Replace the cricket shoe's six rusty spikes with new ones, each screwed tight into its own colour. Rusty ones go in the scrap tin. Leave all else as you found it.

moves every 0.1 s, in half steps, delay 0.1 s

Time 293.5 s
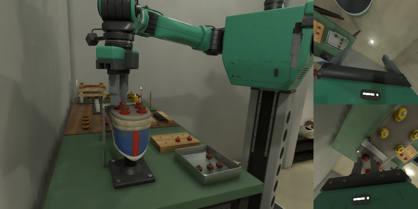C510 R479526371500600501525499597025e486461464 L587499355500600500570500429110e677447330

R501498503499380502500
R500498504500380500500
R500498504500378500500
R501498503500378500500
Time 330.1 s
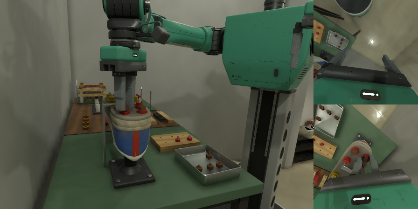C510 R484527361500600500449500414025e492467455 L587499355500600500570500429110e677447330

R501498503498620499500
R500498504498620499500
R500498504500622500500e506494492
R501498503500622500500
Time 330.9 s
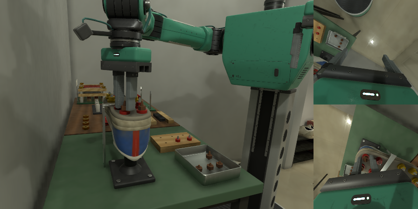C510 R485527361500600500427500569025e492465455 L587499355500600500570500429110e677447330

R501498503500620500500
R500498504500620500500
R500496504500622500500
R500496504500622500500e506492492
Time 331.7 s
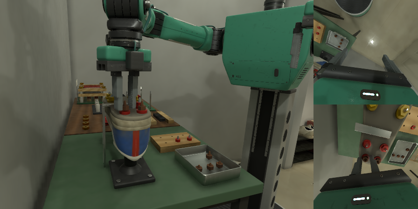C510 R485527361500600500578500562025e492462455 L587499355500600500570500429110e677447330

R500498504500518500475
hold
hold
hold
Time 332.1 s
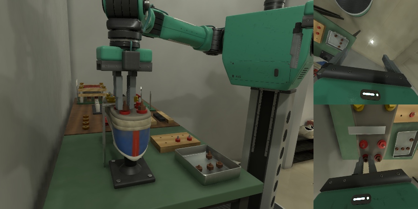C510 R484527361500600500587500550015e492462455 L587499355500600500570500429110e677447330

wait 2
R503498504500450500500
R503498504500400500500
R503498504500380500500
R503498504500378500500
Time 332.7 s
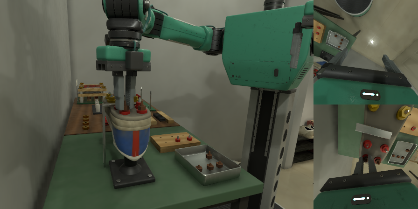C510 R484527361500600500564500577015e492463455 L587499355500600500570500429110e677447330

R503498504500378500500
R503498504499378502500
R503498504499378502500
R502498505500376500500
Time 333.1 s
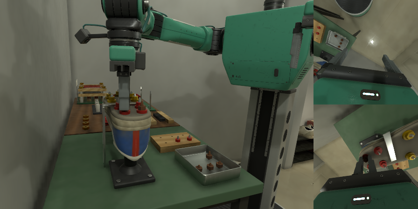C510 R484527361500600500480500598015e492464455 L587499355500600500570500429110e677447330

R502498505500376500500
R502498505500378500500
R502498505500378500500
R502498505499378502500
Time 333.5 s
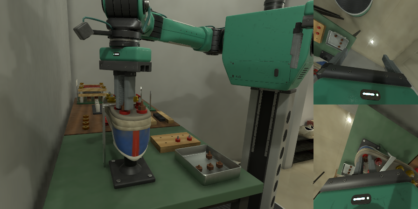C510 R484527361500600500411500545015e492466455 L587499355500600500570500429110e677447330

R502498505499378502500
R502498505500378500500
R502498505500378500500
R502498505500376500500
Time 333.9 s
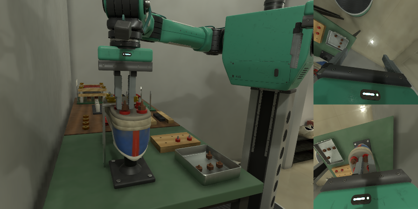C510 R484527361500600500409500459015e492467455 L587499355500600500570500429110e677447330

R500498504502376501500
R500498504502378501500
R500498504500378500500
R500498504500380500500e505498494
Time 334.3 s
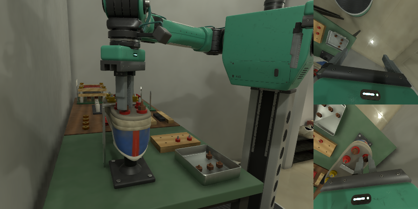C510 R485527361500600500476500403015e492467455 L587499355500600500570500429110e677447330

R500498504499378502500
R500498504499382502500
R500498504500396500500
R500498504500414500510
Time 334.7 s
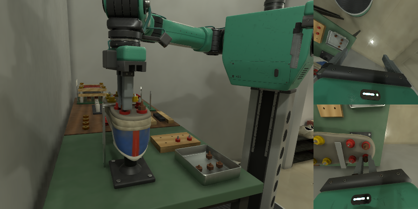C510 R485527361500600500560500420015e492467455 L587499355500600500570500429110e677447330

R500498504500448500500
hold
R501498503
hold
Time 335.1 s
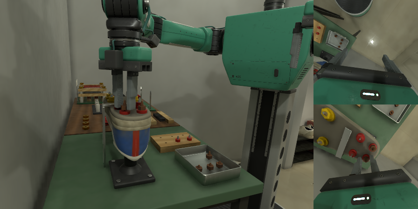C510 R484527362500600501587500451025e492468455 L587499355500600500570500429110e677447330

hold
hold
R501498503500550500500
R501498503500600500500
R501498503500618500500
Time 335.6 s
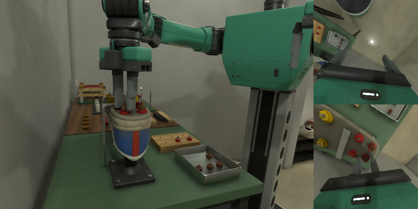C510 R485527361500600501580500439025e492468455 L587499355500600500570500429110e677447330

R500496504498620499500
R500496504498622499500
R500498504500622500500
R501498503500622500500
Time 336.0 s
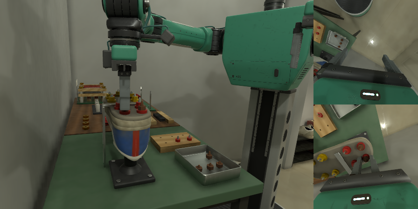C510 R484526361500600500503500400025e492467455 L587499355500600500570500429110e677447330

R501498503500620500500
R501498503500620500500
R501498503500620500500
R500498504498620499500
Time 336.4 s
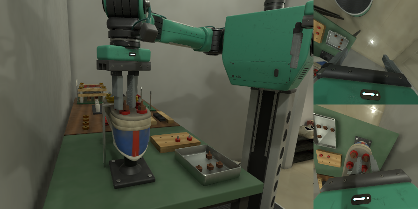C510 R485527361500600501424500435025e492467455 L587499355500600500570500429110e677447330

R500498504498622499500e503494495
R500498504500622500500
R501498503500622500500
R501500503500622500500
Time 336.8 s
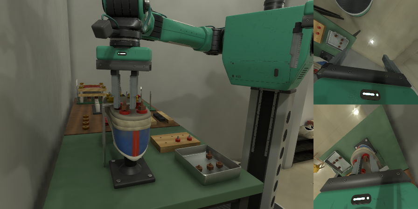C510 R484526361500600500402500519025e492465455 L587499355500600500570500429110e677447330

R501498503498620499500
R501496503498620499500
R498496504500620500500
R500498504500622500500
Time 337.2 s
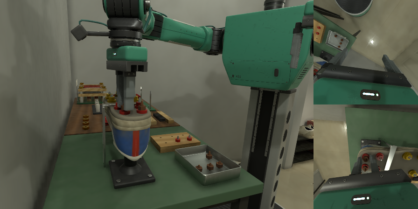C510 R485527361500600500453500588025e492464455 L587499355500600500570500429110e677447330

R501498503500622500500
R500498504501622498500
R501498503499618497500e506494492
R501498503498606499500
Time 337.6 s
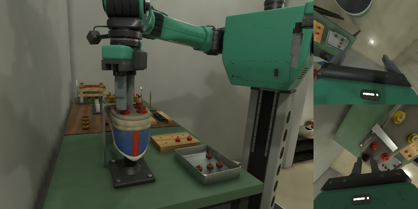C510 R485526361500600501540499592025e492463455 L587499355500600500570500429110e677447330

R500498504500584500500
R500498504500548500500
R501498503500518500475
hold
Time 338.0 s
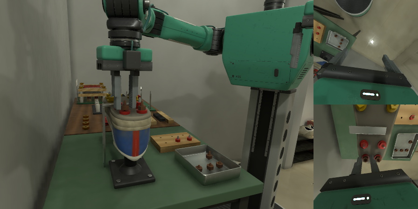C510 R485527361500600500585500552025e492462455 L587499355500600500570500429110e677447330

hold
hold
hold
hold
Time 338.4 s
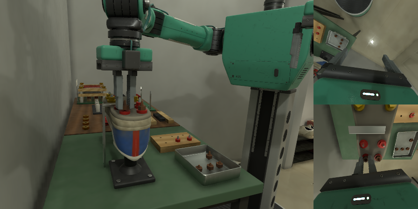C510 R484527361500600500586500551015e493462455 L587499355500600500570500429110e677447330

R500498504500450500500
R500498504500400500500
R500498504500380500500
R500498504500380500500
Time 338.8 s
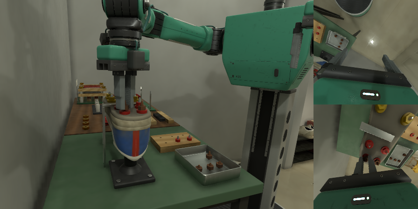C510 R484527361500600500554500584015e492463455 L587499355500600500570500429110e677447330

R500498504499380502500
R500498504499380502500
R500498504500378500500
R500498504500378500500
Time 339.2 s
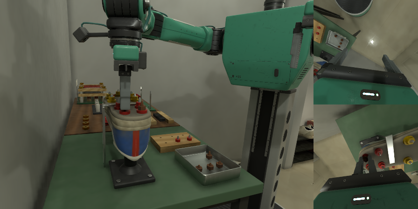C510 R484526361500600500468500595015e492464455 L587499355500600500570500429110e677447330

R500498504499380502500
R500498504499380502500
R500498504500380500500
R500498504500378500500
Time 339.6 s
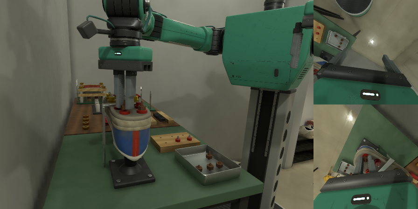C510 R484526361500600500406500534015e492465455 L587499355500600500570500429110e677447330

R501498503500378500500
R501498503500380500500
R503498504500380500500
R502498505500378500500
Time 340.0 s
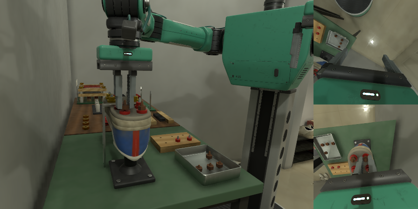C510 R484526361500600500415500448015e492466455 L587499355500600500570500429110e677447330

R502498505500378500500
R502498505500378500500
R502498505500378500500
R502498505500378500500
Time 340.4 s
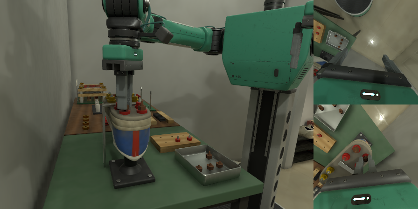C510 R484526361500600500488500401015e492467455 L587499355500600500570500429110e677447330

R502498505500380500500
R502498505500382500500
R502498505500396500500
R502498505500416500510
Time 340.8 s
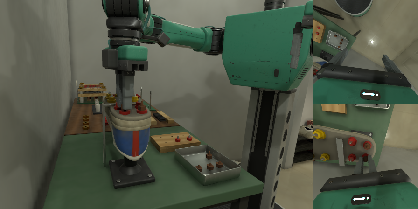C510 R484526361500600500568500427015e492468455 L587499355500600500570500429110e677447330

R502498505500450500500
hold
hold
hold
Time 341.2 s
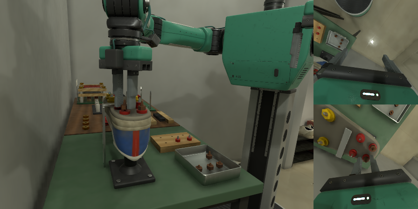C510 R484526362500600500587500451025e491468455 L587499355500600500570500429110e677447330

R501498503500550500500e505496494
R501498503500600500500
R501496503500620500500
R500498504500620500500
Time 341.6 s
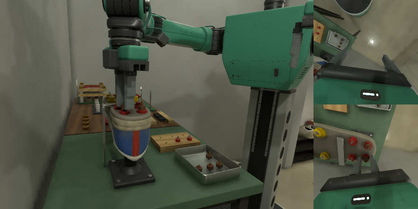C510 R485526361500600500556500417025e492467455 L587499355500600500570500429110e677447330

R498498504498622499500
R498498504498622499500
R501498503500620500500
R501498503500620500500
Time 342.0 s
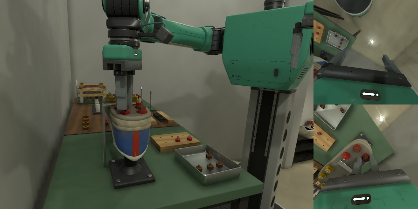C510 R484526361500600500470500405025e492467455 L587499355500600500570500429110e677447330

R501498503500622500500
R500496504498622499500e503494495
R500496504498620499500
R500498504500620500500
